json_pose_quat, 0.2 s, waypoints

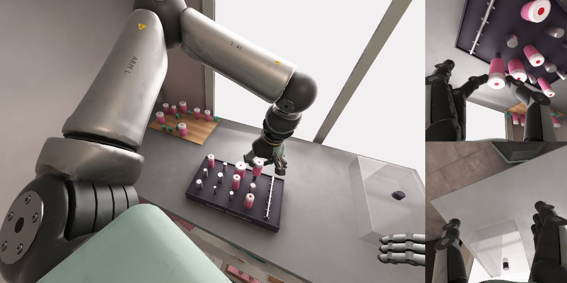R 453 -253 149, 0 0 -100, 0 100 0, 126, tips 0 -75 145, 23 74 147, 0 74 147, -23 74 147. L 499 166 137, 16 13 -98, -71 71 -2, 25, tips 0 24 144, 23 -78 145, 0 -19 146, -23 -88 141. Base. Head 40 44. Camera 118 53 589, 55 47 -69, 65 -76 0
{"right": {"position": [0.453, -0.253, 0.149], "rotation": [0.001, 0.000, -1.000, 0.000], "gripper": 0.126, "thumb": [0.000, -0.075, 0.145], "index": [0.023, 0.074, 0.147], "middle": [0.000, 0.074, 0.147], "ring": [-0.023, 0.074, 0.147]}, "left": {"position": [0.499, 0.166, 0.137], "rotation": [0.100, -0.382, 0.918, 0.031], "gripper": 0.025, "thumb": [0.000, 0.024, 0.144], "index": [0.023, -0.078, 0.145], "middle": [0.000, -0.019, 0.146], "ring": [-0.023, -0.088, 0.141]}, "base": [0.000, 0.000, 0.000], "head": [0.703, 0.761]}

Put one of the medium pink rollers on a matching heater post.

{"right": {"position": [0.453, -0.254, 0.149]}, "left": {"position": [0.499, 0.165, 0.122], "rotation": [0.103, -0.383, 0.918, 0.033], "gripper": 0.010, "thumb": [0.000, 0.003, 0.136], "middle": [0.000, 0.011, 0.132], "ring": [-0.023, -0.089, 0.140]}, "base": [0.000, 0.000, -0.001], "head": [0.694, 0.763]}
